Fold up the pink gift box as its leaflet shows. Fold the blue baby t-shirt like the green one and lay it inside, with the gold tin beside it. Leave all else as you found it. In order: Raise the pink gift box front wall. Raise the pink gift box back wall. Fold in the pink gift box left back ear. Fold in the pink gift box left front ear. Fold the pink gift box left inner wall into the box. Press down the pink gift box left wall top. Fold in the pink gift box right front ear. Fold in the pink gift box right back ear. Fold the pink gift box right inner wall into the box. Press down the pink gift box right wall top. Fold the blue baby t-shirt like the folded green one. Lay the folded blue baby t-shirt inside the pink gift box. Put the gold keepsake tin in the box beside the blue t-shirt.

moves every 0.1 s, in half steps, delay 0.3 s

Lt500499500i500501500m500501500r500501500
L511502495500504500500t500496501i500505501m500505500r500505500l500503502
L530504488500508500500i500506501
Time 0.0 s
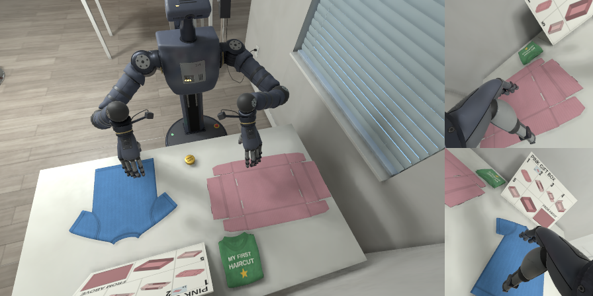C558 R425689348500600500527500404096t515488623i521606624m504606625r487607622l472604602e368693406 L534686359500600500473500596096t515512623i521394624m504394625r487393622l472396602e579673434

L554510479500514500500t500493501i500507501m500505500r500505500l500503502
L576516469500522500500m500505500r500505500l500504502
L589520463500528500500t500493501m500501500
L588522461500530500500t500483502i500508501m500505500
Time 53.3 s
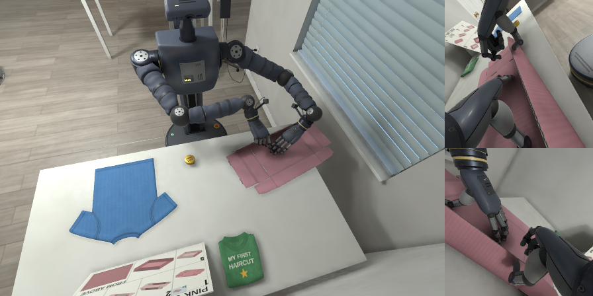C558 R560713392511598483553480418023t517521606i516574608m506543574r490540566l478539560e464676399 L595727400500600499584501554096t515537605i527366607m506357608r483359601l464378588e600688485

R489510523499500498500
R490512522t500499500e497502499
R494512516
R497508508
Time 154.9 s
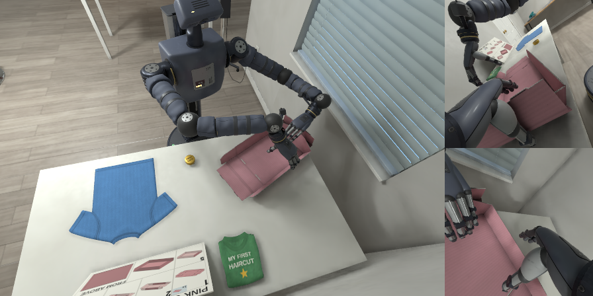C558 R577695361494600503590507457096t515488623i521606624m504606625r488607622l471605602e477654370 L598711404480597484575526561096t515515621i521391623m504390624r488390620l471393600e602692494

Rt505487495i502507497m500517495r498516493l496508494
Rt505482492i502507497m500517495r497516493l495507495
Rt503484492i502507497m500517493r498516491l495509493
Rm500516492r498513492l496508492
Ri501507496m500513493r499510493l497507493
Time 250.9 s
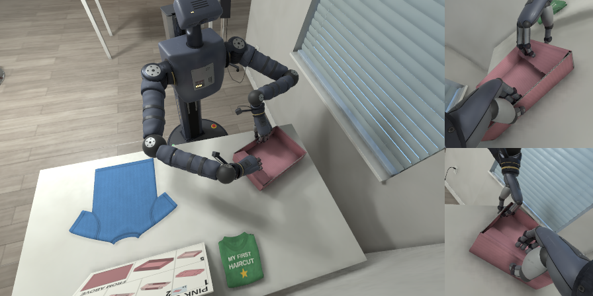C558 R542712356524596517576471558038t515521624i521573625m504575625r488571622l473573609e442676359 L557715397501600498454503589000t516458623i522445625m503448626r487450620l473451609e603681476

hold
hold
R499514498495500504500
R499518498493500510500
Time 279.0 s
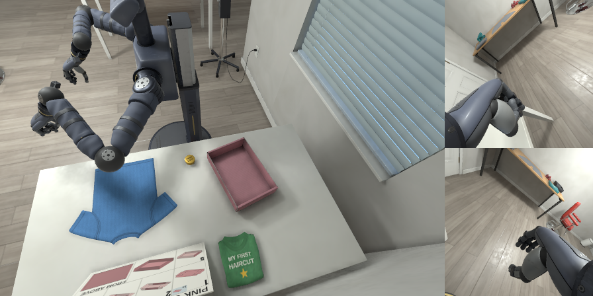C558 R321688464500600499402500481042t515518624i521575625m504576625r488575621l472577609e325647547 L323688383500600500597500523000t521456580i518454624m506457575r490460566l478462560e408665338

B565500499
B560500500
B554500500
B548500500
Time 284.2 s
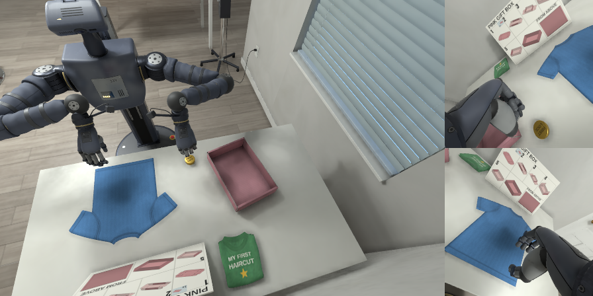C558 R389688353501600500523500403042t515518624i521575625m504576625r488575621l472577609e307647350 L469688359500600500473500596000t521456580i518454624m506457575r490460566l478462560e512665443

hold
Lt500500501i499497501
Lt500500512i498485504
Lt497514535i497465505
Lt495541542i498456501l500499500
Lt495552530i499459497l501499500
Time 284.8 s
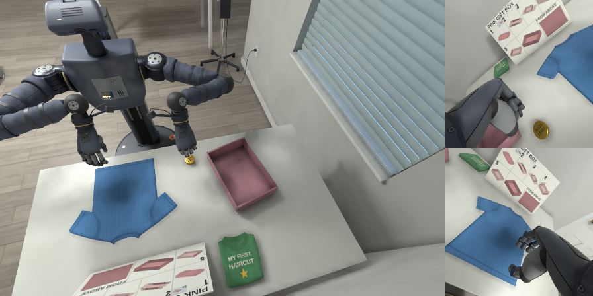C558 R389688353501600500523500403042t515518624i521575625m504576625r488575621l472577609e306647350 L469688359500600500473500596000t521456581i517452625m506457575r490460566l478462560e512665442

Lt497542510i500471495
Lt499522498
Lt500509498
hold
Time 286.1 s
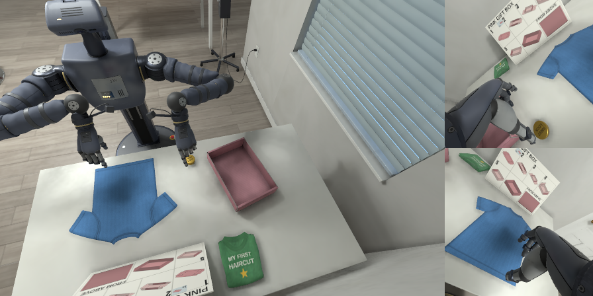C558 R389688353501600500523500403053t515504626i518592627m504553607r489556610l475563606e306647350 L469688359500600500473500596071t515513623i515396624m506457575r490460566l479461560e512665442

Rr500500498l500500498
Rr500501496l500501497
Rt500506502i499494502m500500499 Lt499497501i500503501
R505502502t500516502i499482502 L497502493t499489501i500511501
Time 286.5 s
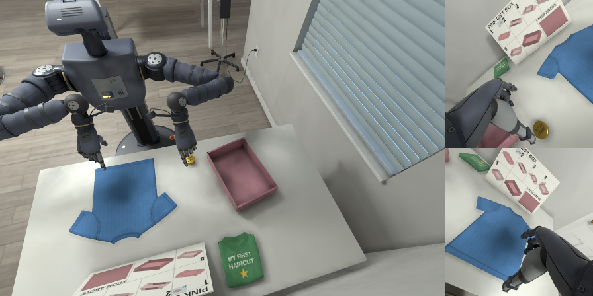C558 R389688353501600500523500403071t515488623i515606623m506543578r490539570l479538563e306647350 L469688359500600500473500596071t515513623i515396624m506457575r490460566l479461560e512665442

R515506504500498500500t500516502i500482502l500500499 L493506481t499489501i500512501
R528514509t500511500i500487500 L489510467t500487500i500512500
R540518510500498500500t500507499i500489500 L485514454t500489500i500511500
R543520513500496500500t500509499i500489500 L483518449t500487500i500512500
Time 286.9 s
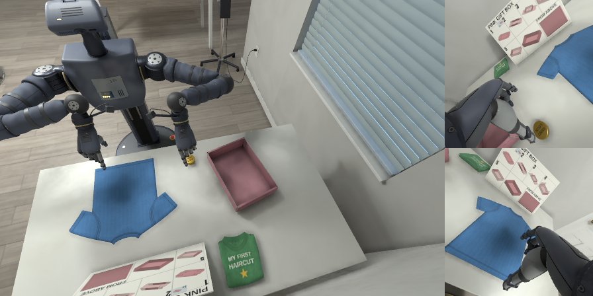C558 R389688354501600500523500403068t515490624i515603624m506543575r490540566l479539560e307647350 L469688359500600500473500596069t515511623i515397625m506457575r490460566l479461560e511665442

R543522513500496500500t500511500i500488500 L483520449t500486500i500511500
R541522512500496500500t500512500i500495500 L484518452500502500500t500488500i500511500
R539522513500496500500t500510500i500495500 L485518454t500490500i500505500
R538522511500496500500t500501500i500495500 L486520456t500493500i500505500
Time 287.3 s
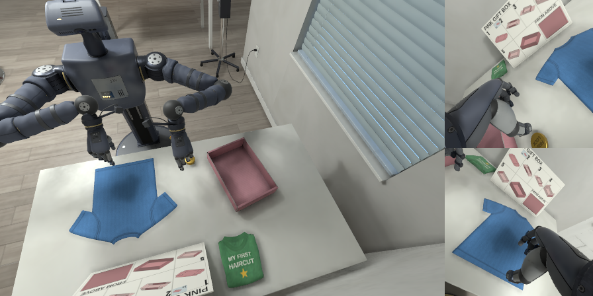C558 R395691355501600500525500403042t515506625i515583625m506543575r490540566l479539560e315648349 L466690351500600500473500596045t515495624i515414626m506457575r490460566l479461560e509668433

R536520512500496500500t501511498i502482497m500500498r500500498l500500498 L484520457t500498500i500504500
R534520511500496500500t500503500i500498500m500501500r499500500l501500500e534504502 L487518458t501501500i500501500
R533520509499496498500t501512498i501490498m500500499r500500499l500500499 L487520462t501495499i501507499m500500499l500500499
R530520508499496498500t500498501i499508501m500500501r500500501l500500501 L488520466t500499500i500502500l500500499
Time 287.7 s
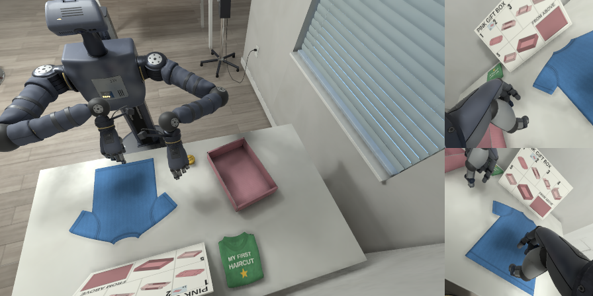C558 R405696358500600500528500404024t515519624i515573626m506543575r490540566l479539560e324651348 L462695340500600501474499597024t515480624i515425626m506457575r490460566l479461560e505670424

R528522509500496500500 L488520466497502499500t500495499i500507499
R526522508500496500500 L489520467t500501500i499499500m500500501l501500500
R526522508500496500500 L490522469
R523520507500496500500 L491522471500500500500t500502501e487502482
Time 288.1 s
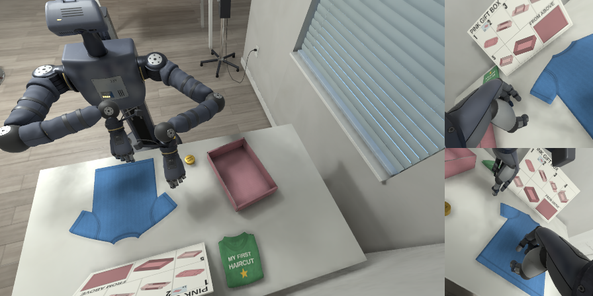C558 R412700360500600500531500405011t516527623i516564624m506543574r490540565l479539559e331653348 L459700331500600501474499597018t515477624i516430625m506457574r490460566l478461559e500673417

R520522506500496500500 L493522475
R517522508500496500500 L493520477i500499500
R516522506 L493522481
R513520505500498500500 L496522482500502500500
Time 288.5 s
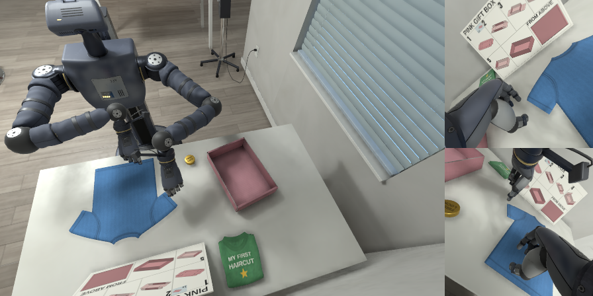C558 R418705361500600500534500406020t515522625i515571625m506543574r490540566l478539560e337655349 L457704325500600500475500597019t515478624i515429625m506457575r490460566l479461559e497674413

R511522504 L497522484
R511522504 L498522486
R511522504 L494522487
R511520504 L496522486
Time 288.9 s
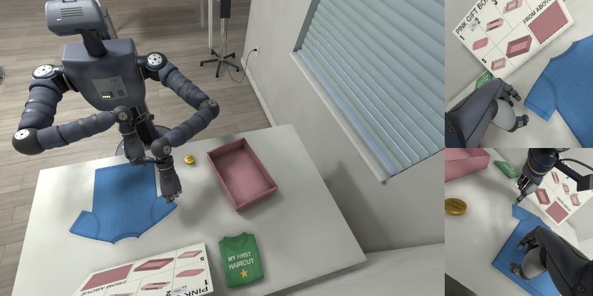C558 R421710363500600500536500407020t515522625i515571625m506543574r490540566l478539560e340658350 L456709320500600500475500597020t515478625i515429625m506457575r490460566l479461559e494676410

R508520503e511506504 L497524488
R505522502e508506503 L498524492
R505522502 L497524495
R503518501 L500522496
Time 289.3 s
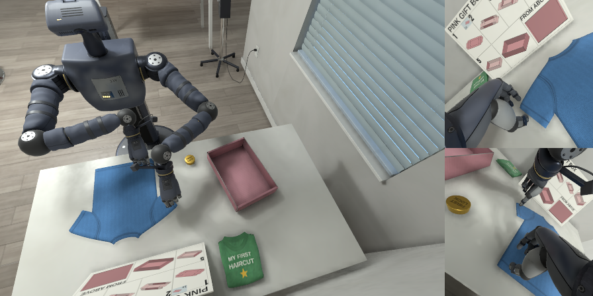C558 R424715363500600500536500407020t515522625i515571625m506543574r490540566l478539560e342661350 L455714317500600500476500597020t515478625i515429625m506457575r490460566l479461559e492678408

R502510499 L500512496
R500506500 L499506498
hold
hold
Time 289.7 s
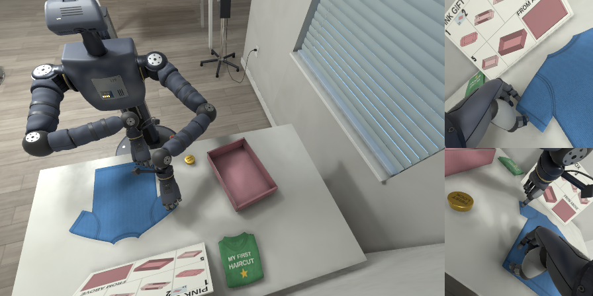C558 R425719364500600500536500407020t515522625i515571625m506543574r490540566l478539560e344663351 L455719316500600500476500597020t515478625i515429625m506457575r490460566l479461559e491680408

R500502500497500499500 L500502500
R500508500492500497500 L498508501497500499500
R500512500489500496500 L496512500
R501510502 L496514500497500499500
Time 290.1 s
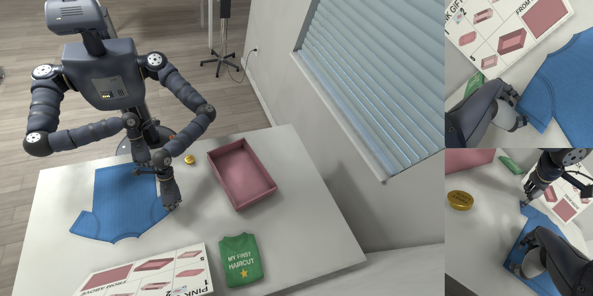C558 R425720363500600500536500407020t515522625i515571625m506543574r490540566l478539560e344663351 L455720315500600500476500597020t515478625i515429625m506457575r490460566l479461559e491680408

L497512499
L498512501
hold
R501504497
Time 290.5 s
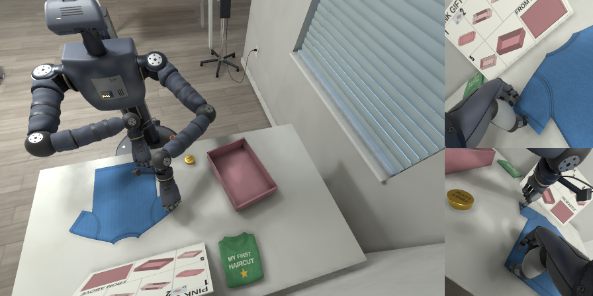C558 R425721363502600495536495407019t515523624i515571625m506543574r490540566l478539560e344664351 L454722315501600498476502597020t514478625i515429625m506457575r490460566l479461559e491682408

L502510499t502500500
R499506498
hold
R499504498t501499500 L500508500t503499500
hold
hold
Rt500498500
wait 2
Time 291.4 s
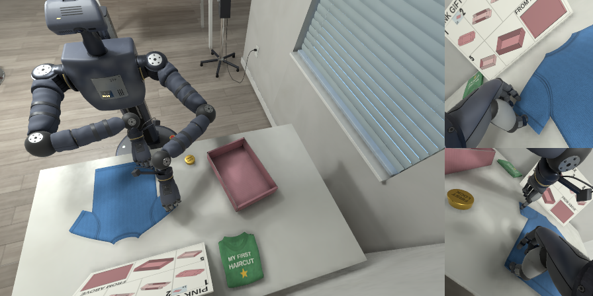C558 R425721364502600495536495407019t515523624i515571625m506543574r490540566l478539560e344664351 L454722315501600498476502597020t514478624i515429625m506457575r490460566l479461559e491682408

R501504497t500503500i500496500 Lt501496500i500504500
R502504495
R503506492t500504500i500495500 Li500504500
R503506492t500503500i500495500 L502510499t500496500i499504500
R502504490t500503500i500495500 Li499504500
R504506489i500495500 Li500505500
R504506489t500503500i500495500 Lt501496500i501505500
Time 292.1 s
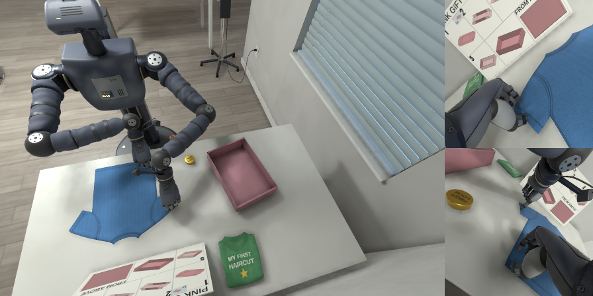C558 R425722363502600495536495407015t515525624i515567625m506543574r490540566l478539560e344664351 L454722315501600498476502597015t515475624i515432625m506457575r490460566l479461559e491682408

R502504490t500503500i500495500 Li501506500
R502504490t501503501i501495500 Li500505500
R502504490t501504500i501495500 Lt500496500i500506500
R501506493t501504500i501495500 Li500506500
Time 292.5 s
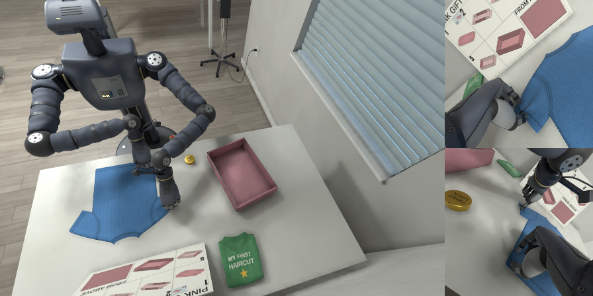C558 R426722361502600495536495407010t514527624i515561626m506543574r490540566l478539560e344664351 L454722315501600498476502597010t515472624i516437626m506457575r490460566l479461559e491682408

Rt500505500i500494500 Lt500496500i501506500
Rt500504500i500494499 Lt501496500i501506499
Rt500504500i501494499 Lt500496500i501507499
Rt500505500i501494498 Lt501496500
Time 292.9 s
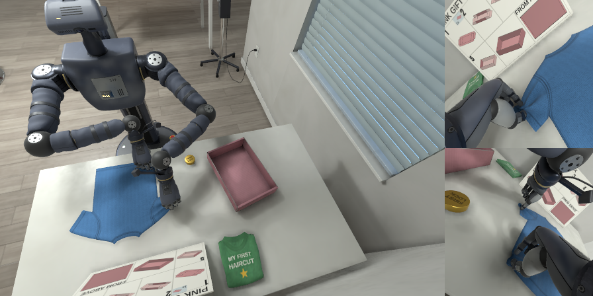C558 R426722360502600495536495407003t515531624i516556626m506543574r490540566l478539560e344664351 L454722315501600498476502597003t515468624i516443626m506457575r490460566l479461559e491682408

Lt500496500i500504499
Rt500505500 Lt501495500i501504499
Rt501505499i501496499 Li501504499
Rt503520492i504481491m500500498r500501498l501500498 Lt501488496i502513495m500500499r500500499
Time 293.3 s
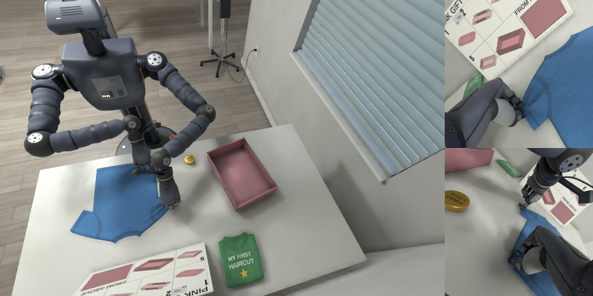C558 R426722360502600495536495407000t515535624i517550625m506543574r490540566l478539560e344664351 L454722315501600498476502597000t515465624i517449626m506457575r490460566l479461559e491682408

Rt505534483i507467481m500500497r500500497 Lt503473488i505527486m501500497r500500497l500500498
Rt506540478i509462475m500500497l501500497 Lt506461478i509539475
Rm500500497r500500497 Lt506460478i509539474m500500497r500500497l501500497
Rm500500497r500500497l500500498 Lm500500497r500500497
Rm500500497r500500497l500500498 Lm500500497l501500498
Rm500500497r500500497l500500498 Lm500500497r500500497l500500498
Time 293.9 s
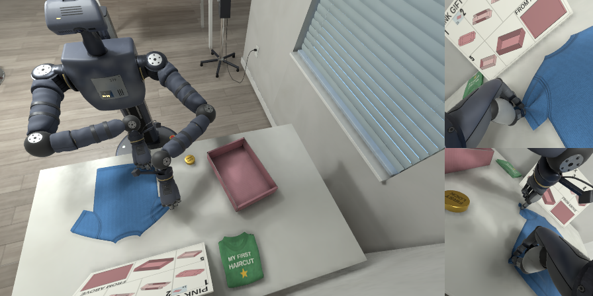C558 R426722360502600495536495407000t515537624i517549625m506543571r490540563l479539557e344664351 L454722315501600498476502597000t515463624i517450625m507457572r490460563l479461557e491682408

Rm500500497l500501498 L502508499m500500497l500500498
R499498498m500500497r500501497l500501498 L500500500m500500497r500499497l500500498
R499494498m500500497l500501498 L497490499m500500497r500499497l500499498
R497490499l500501498 L496480497m500500497l500499498
R496486502m500501498r499501499 L493472499r500499498
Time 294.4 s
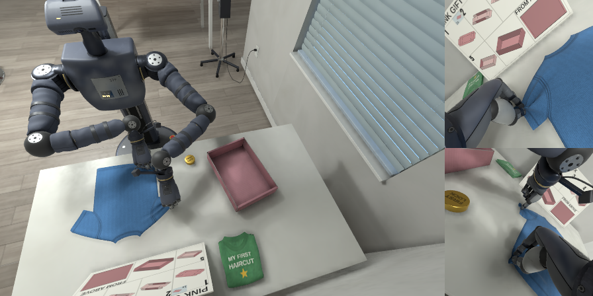C558 R426722360502600495536495407000t515537624i517550625m506543568r490540560l479540554e344664351 L454722315501600498476502597000t515463624i517450625m506457568r490460560l479461555e491682408

R496484500r499501499l500501499 L491470500m500499498l500499499
R495486498 L488470497r499499499l500499499
R492486497m500501499r500501499 L484472494m500499499r499499499
R490486498r500502499 L480472494m500499499r499498499
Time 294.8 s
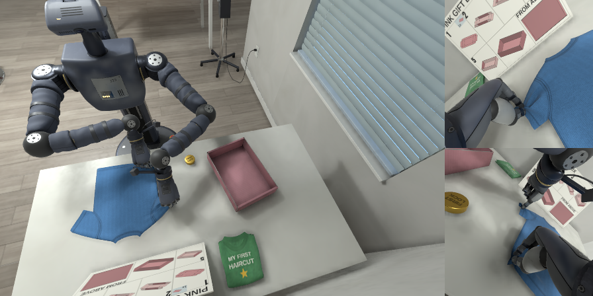C558 R426720360502600495536495407000t515537624i517550625m506544564r490541557l478541552e343663351 L453718315500600498476502597000t515463624i517450625m506457564r490459557l479460552e491680407

R490486498 L475472494
R490488498 L472474493
R488488497 L472478493
R487490495 L472480493
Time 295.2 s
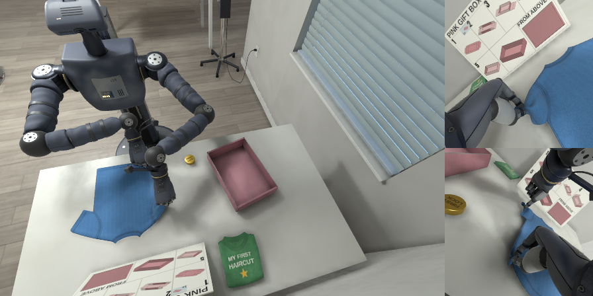C558 R424717360502600495536495407000t515537624i517550625m506545563r490542556l478542551e342662350 L450712314501600498476502597000t515463624i517450625m506455563r490458556l478459551e489678405

R488492497 L472482491
R488494499 L474486492
R493496499 L483492497
hold
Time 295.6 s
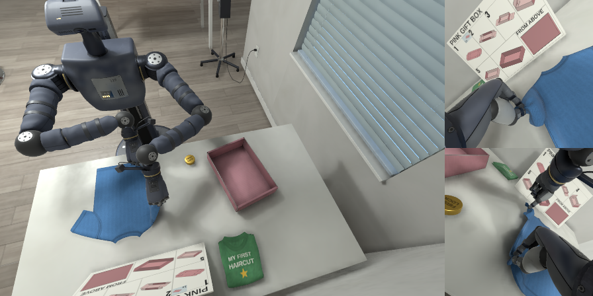C558 R422714359502600495536495407000t515537624i517550625m506545563r490543556l478542551e339661349 L444707313500600498476502597000t515463624i517450625m506455562r489457556l478459551e486676401

R500500500
hold
hold
R497500499501500497500 L495496498501500497500
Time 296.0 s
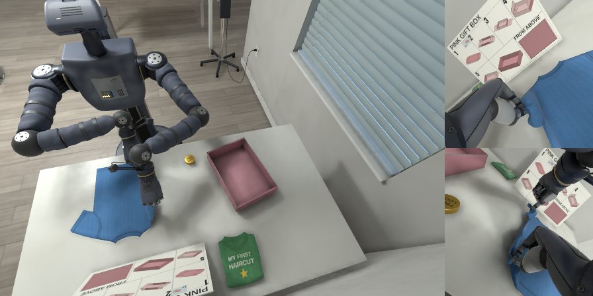C558 R420713359502600495536495407000t515537624i517550625m506545563r490543556l478542551e338660349 L440705312501600498476502597000t515463624i517450625m506455562r489457556l478459551e483675399

R493498499501500493500 L488492497
R488496499504500489500 L478488495501502493500
R486494498505500487500 L472486491504502489500
R485494496504502485500 L469488490503502488500
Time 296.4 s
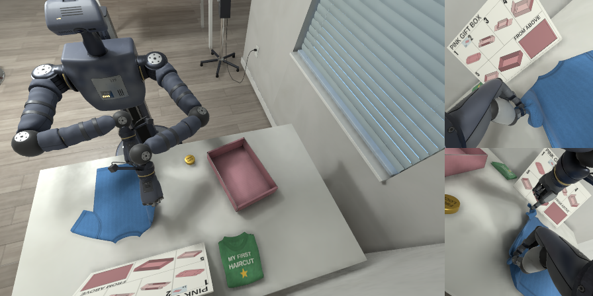C558 R420713359502600495536495407000t515537624i517550625m506545563r490543556l478542551e337660349 L440705312501600499476502597000t515463624i517450625m506455562r489457556l478459551e483675398

R484496494503502483500 L467490491503504488500
R485498496505500482500 L468492493503504488500
R484498499506500484500e457508498 L467492491504502489500e469480477
R483498497504502485500 L467496491504502489500
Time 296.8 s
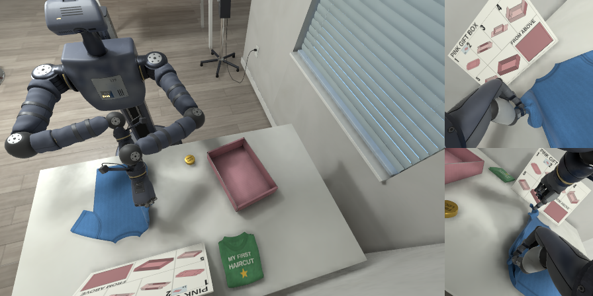C558 R418712358510599497535494407000t515537624i517550625m506545563r490543556l478542551e330662348 L436703310506600500477501597000t515463624i517450625m506455562r489457556l478459551e478673394

R485500496504502485500 L470498492503502488500
R486502498506502484500 L470502492503504488500
R486502498506502484500 L467506491505504487500
R486504498506502484500 L465510492505504487500
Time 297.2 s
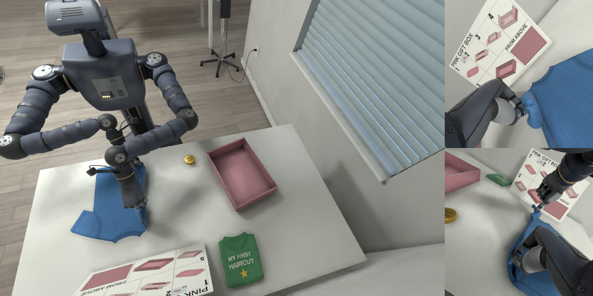C558 R415712357523597501533493406000t515537624i517550625m506545563r490543556l478542551e321665348 L428701308516599503479501598000t515463624i517450625m506455562r489457556l478459551e471669388

R486506498504502485500 L465510492505502487500
R486506498504500485500 L467514491505502487500
R488506497506502484500 L469516490503504488500
R488508497505502482500 L470518492505504487500
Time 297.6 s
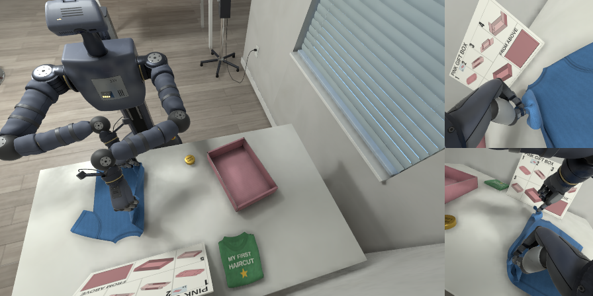C558 R412712357535594504531493405000t515537624i517550625m506545563r490543556l478542551e312669349 L422702307526596505482500598000t515463624i517450625m506455562r489457556l478459551e463667384

R488510497503502483500 L471518494505504487500
R486508498506502484500e462514513 L472518493503502488500
R487508500506502484500 L475518494503502488500e459488488
R488510499506502484500 L475520494505502487500e458486491
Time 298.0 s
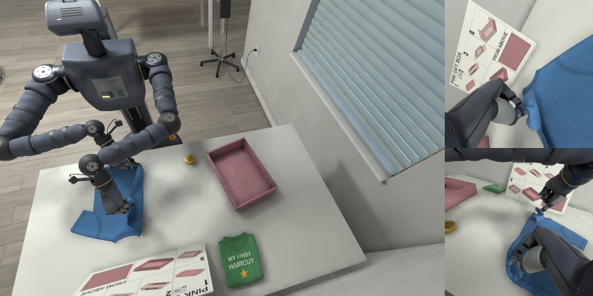C558 R410713357544589506529492405000t514537624i517549625m506545563r490543556l478542551e304674351 L416705305534594507484498599000t515463624i517450625m506455562r489457556l478459551e453667381

R488512499506502484500 L475520494503504488500
R488512497506502484500 L475524494504504489500
R490512498506502484500 L478526495504502489500
R491514500507502486500 L480528494504502489500
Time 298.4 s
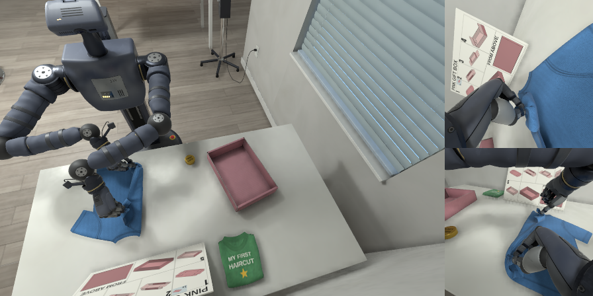C558 R408715356556582509527492404000t514537624i517549625m506545563r490543556l478542551e296678355 L410709304544589510485496599000t515463624i517450625m506455562r489457556l478459551e444665379

R489516501505502487500 L480526496504502489500
R491512500504502489500 L486522498503502492500
R496508500503502492500 L490516498502502495500
R498504501
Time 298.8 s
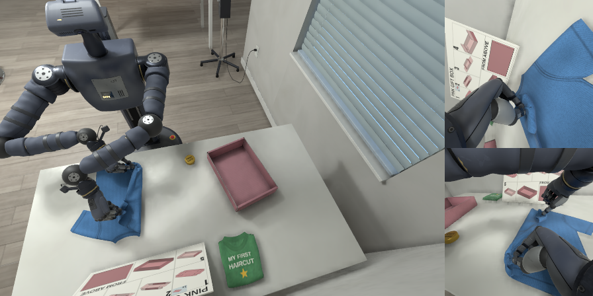C558 R406718356565575512525494403000t514537624i517549625m506545563r490543556l478542551e289683359 L405715302552585512487495599000t515463624i517450625m506455562r489457556l478459551e435667378

hold
R500500500 L500500500500500500500
hold
hold
